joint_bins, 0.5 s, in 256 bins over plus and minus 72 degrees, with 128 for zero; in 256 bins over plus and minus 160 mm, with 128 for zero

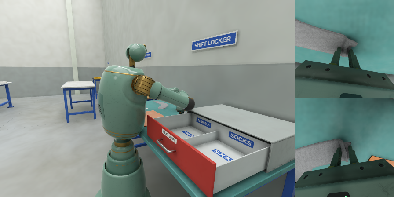R joints 74 13 -76 79 102 -113 -19, 519 -40 834, 0 0 -100, -87 -49 0, 22. L joints 71 16 -49 48 71 -91 -138, 698 219 837, 30 -3 -95, 10 100 0, 24. Torso joints 288. Base. Camera -251 -983 1265, 42 89 -21, 91 -42 1

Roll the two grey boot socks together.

128 126 129 124 127 129 126 11 128 127 127 129 127 127 130 7 128 128 128 128
